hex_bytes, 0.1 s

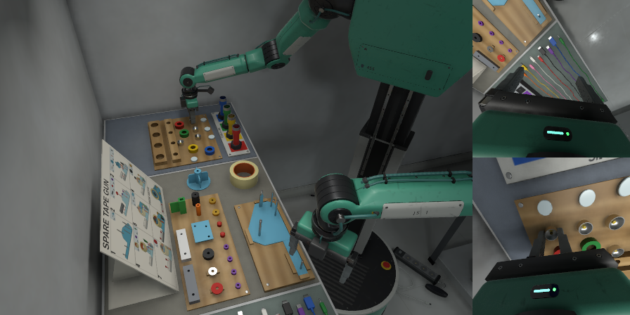R -193 907 1306, 0 100 0, 27 0 -96, 26. L 186 676 423, 0 100 0, 82 0 -57, 110. Base. Camera 929, 1 66 75, 100 -1 0

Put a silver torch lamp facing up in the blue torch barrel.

80C8017A780A7F07FFD38800800800800800800000800800800
